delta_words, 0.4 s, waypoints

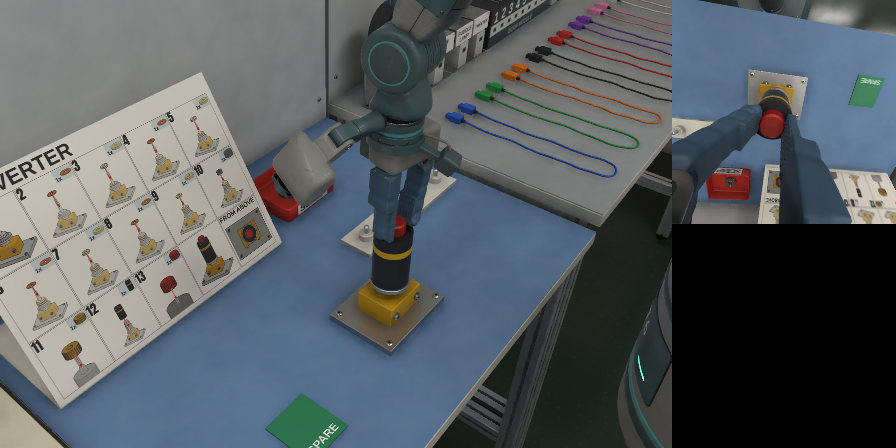R 71 580 696, -3 100 -2, -74 -4 -67, 29. Base. Camera 748, 0 64 77, 100 -1 0

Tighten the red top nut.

R left 3 down 1 away 12 cw 56 close 11 B500500500
